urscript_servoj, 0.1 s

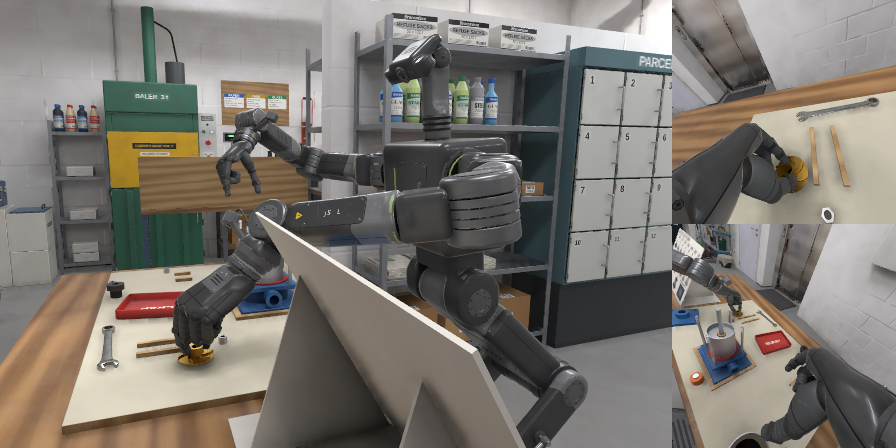R joints 94 72 -65 108 109 -74 15, 438 -252 231, -17 30 -94, 86 50 0, 57, tips 15 -2 124, 15 96 125, 6 44 74, -10 40 66, -21 40 59. L joints 92 52 -97 98 50 -58 90, 601 241 38, 14 -26 -96, -91 -41 -2, 7, tips 16 -31 125, 15 -62 126, 7 -44 66, -10 -41 58, -21 -40 52. Torso joints 243. Base. Camera 647 971 343, -35 -92 -16, -93 36 1
servoj([1.6474, 1.2490, -1.1297, 1.8818, 1.9073, -1.2843, 0.2658]) # right
rq_move(104) # right
set_thumb([0.015, -0.002, 0.124]) # right
set_index([0.015, 0.096, 0.125]) # right
set_middle([0.006, 0.044, 0.074]) # right
set_ring([-0.010, 0.040, 0.066]) # right
set_little([-0.021, 0.040, 0.059]) # right
servoj([1.6111, 0.9005, -1.6951, 1.7154, 0.8765, -1.0113, 1.5779]) # left
rq_move(235) # left
set_thumb([0.016, -0.031, 0.125]) # left
set_index([0.015, -0.062, 0.126]) # left
set_middle([0.007, -0.044, 0.066]) # left
set_ring([-0.010, -0.041, 0.058]) # left
set_little([-0.021, -0.040, 0.052]) # left
set_torso([0.243])
set_base([0.000, 0.000, 0.0000])

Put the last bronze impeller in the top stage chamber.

servoj([1.6475, 1.2505, -1.1294, 1.8836, 1.9077, -1.2839, 0.2661]) # right
rq_move(103) # right
set_thumb([0.016, -0.002, 0.124]) # right
set_index([0.015, 0.095, 0.125]) # right
servoj([1.6515, 0.9044, -1.6701, 1.7416, 0.9185, -1.0638, 1.5585]) # left
rq_move(255) # left
set_thumb([0.016, -0.038, 0.123]) # left
set_index([0.016, -0.054, 0.124]) # left
set_middle([0.007, -0.044, 0.063]) # left
set_ring([-0.010, -0.041, 0.056]) # left
set_little([-0.021, -0.041, 0.052]) # left
set_base([0.000, 0.000, 0.0003])
